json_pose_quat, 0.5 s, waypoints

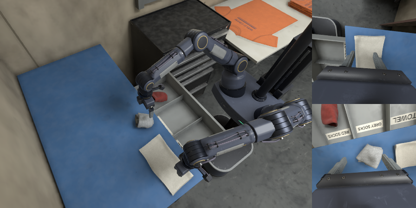R 620 -286 965, -1 0 -100, 12 99 0, 109. L 658 95 981, 0 0 -100, 100 2 0, 56. Base. Camera 905 190 1836, -33 -45 -83, -83 56 2
{"right": {"position": [0.620, -0.286, 0.965], "rotation": [0.004, -0.061, -0.998, 0.000], "gripper": 0.109}, "left": {"position": [0.658, 0.095, 0.981], "rotation": [0.000, -0.701, -0.713, -0.001], "gripper": 0.056}, "base": [0.000, 0.000, 0.000]}

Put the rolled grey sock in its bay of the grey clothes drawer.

{"right": {"position": [0.653, -0.264, 0.962], "rotation": [0.002, -0.282, -0.959, -0.001]}}
